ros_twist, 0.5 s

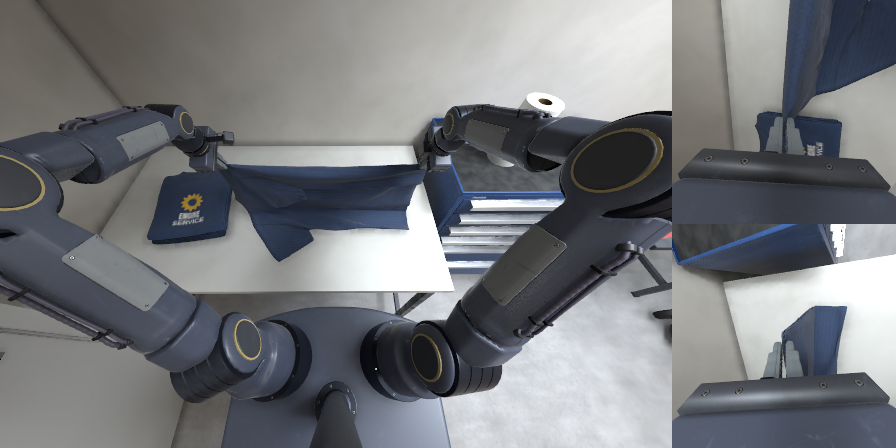R 580 -274 1100, 43 1 -90, -90 -1 -43, 5. L 570 350 1106, 43 1 -90, -90 -1 -43, 4. Base. Head 0 57. Camera 43 0 1588, 54 0 -84, 0 -100 0

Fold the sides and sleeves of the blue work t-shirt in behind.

right_twist: {linear: {x: -0.119, y: 0.000, z: -0.119}, angular: {x: 0.00, y: -0.08, z: 0.02}}
right_gripper: {position: 0.004}
left_twist: {linear: {x: -0.130, y: 0.000, z: -0.123}, angular: {x: 0.02, y: -0.09, z: 0.02}}
left_gripper: {position: 0.001}
cmd_vel: {linear: {x: 0.000, y: 0.000}, angular: {z: 0.000}}
head: {pan: 0.00, tilt: 0.00}
